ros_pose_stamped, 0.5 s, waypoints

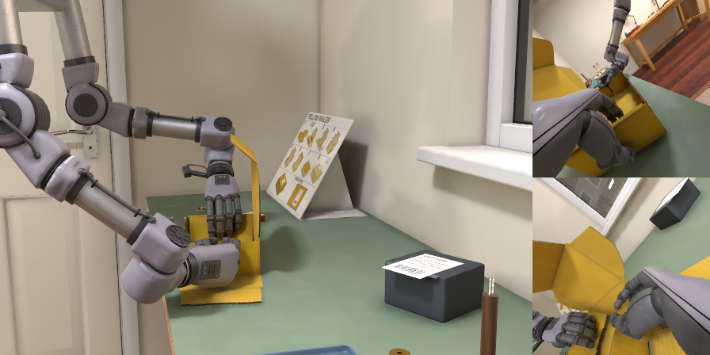R 374 -78 865, 5 100 -3, 99 -6 -12, 0, tips 18 35 123, 21 57 123, 5 43 70, -11 40 62, -27 38 56. L 366 123 835, 1 -21 -98, 0 98 -21, 43, tips 15 -20 124, 23 -77 125, 5 -79 126, -13 -74 121, -33 -73 109. Base. Camera 366 -1242 1180, 8 98 -16, 100 -9 -1
right_pose: {position: {x: 0.3741, y: -0.0784, z: 0.8650}, orientation: {x: -0.549, y: -0.462, z: -0.476, w: 0.508}}
right_gripper: {position: 0.0000}
right_thumb: {thumb_x: 0.0184, thumb_y: 0.0352, thumb_z: 0.1227}
right_index: {index_x: 0.0214, index_y: 0.0570, index_z: 0.1234}
right_middle: {middle_x: 0.0050, middle_y: 0.0434, middle_z: 0.0697}
right_ring: {ring_x: -0.0114, ring_y: 0.0403, ring_z: 0.0616}
right_little: {little_x: -0.0272, little_y: 0.0382, little_z: 0.0556}
left_pose: {position: {x: 0.3660, y: 0.1232, z: 0.8351}, orientation: {x: -0.001, y: 0.994, z: -0.107, w: 0.003}}
left_gripper: {position: 0.0431}
left_thumb: {thumb_x: 0.0150, thumb_y: -0.0200, thumb_z: 0.1241}
left_index: {index_x: 0.0232, index_y: -0.0772, index_z: 0.1255}
left_middle: {middle_x: 0.0050, middle_y: -0.0789, middle_z: 0.1257}
left_ring: {ring_x: -0.0132, ring_y: -0.0739, ring_z: 0.1214}
left_little: {little_x: -0.0335, little_y: -0.0729, little_z: 0.1091}
base: {forward: 0.0000, left: 0.0000, turn_left: 0.000}

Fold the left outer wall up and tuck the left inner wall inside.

right_pose: {position: {x: 0.3726, y: -0.0782, z: 0.8618}, orientation: {x: -0.550, y: -0.460, z: -0.473, w: 0.512}}
right_gripper: {position: 0.0110}
right_thumb: {thumb_x: 0.0152, thumb_y: 0.0278, thumb_z: 0.1242}
right_index: {index_x: 0.0224, index_y: 0.0645, index_z: 0.1248}
right_middle: {middle_x: 0.0050, middle_y: 0.0433, middle_z: 0.0707}
right_ring: {ring_x: -0.0115, ring_y: 0.0407, ring_z: 0.0636}
right_little: {little_x: -0.0273, little_y: 0.0376, little_z: 0.0572}
left_pose: {position: {x: 0.3653, y: 0.1296, z: 0.8270}, orientation: {x: -0.001, y: 0.993, z: -0.114, w: 0.002}}
left_gripper: {position: 0.0288}
left_thumb: {thumb_x: 0.0159, thumb_y: -0.0291, thumb_z: 0.1233}
left_index: {index_x: 0.0230, index_y: -0.0702, index_z: 0.1247}
left_middle: {middle_x: 0.0050, middle_y: -0.0729, middle_z: 0.1248}
left_ring: {ring_x: -0.0132, ring_y: -0.0727, ring_z: 0.1215}
left_little: {little_x: -0.0335, little_y: -0.0713, little_z: 0.1091}
base: {forward: 0.0001, left: 0.0000, turn_left: 0.000}
